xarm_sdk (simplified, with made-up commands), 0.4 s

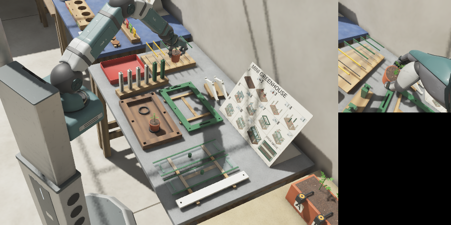R 757 39 203, 9 25 -97, 95 -31 1, 45, tips 15 16 124, 21 76 125, 4 76 125. Base. Camera -506 -892 1233, 59 44 -68, 63 -77 5
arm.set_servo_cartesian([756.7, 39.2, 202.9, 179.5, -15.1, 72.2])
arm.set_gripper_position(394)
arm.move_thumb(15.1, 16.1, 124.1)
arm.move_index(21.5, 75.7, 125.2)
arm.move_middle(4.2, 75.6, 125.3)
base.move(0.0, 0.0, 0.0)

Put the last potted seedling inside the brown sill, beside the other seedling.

arm.set_servo_cartesian([671.9, 29.6, 183.7, 179.9, -14.8, 71.6])
arm.set_gripper_position(262)
arm.move_thumb(16.1, 28.2, 122.3)
arm.move_index(21.1, 67.8, 124.2)
arm.move_middle(4.3, 70.8, 124.3)
